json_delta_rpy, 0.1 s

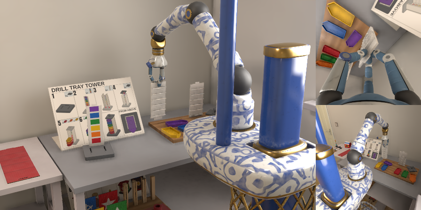R 627 7 242, 5 -1 -100, 100 1 5, 0, tips 0 -10 146, 4 5 145, -6 5 145. Base. Camera -950 909 688, 83 -47 -29, -50 -87 -2

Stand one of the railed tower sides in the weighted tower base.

{"arm": {"position": {"x": -11.3, "y": 21.0, "z": 3.4}, "rotation": {"roll": 0.0, "pitch": 0.2, "yaw": 3.4}, "grip": 0.27}}
